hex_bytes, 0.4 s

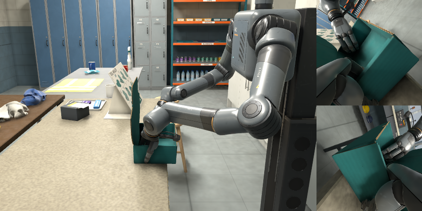R -39 523 1269, -54 84 1, -4 -1 -100, 4, tips 18 36 122, 24 56 123, 6 56 123, -13 57 121. L -46 521 1034, -29 96 1, -3 1 -100, 22, tips 17 -28 123, 25 -66 124, 6 -65 123, -14 -64 121. Base. Camera 1325, 0 29 96, 100 0 0

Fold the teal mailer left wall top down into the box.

800800800800800800FF0800800800800800800800800800800800800800800800800800800F8980D7D97F8800800800800800800800800800800800800
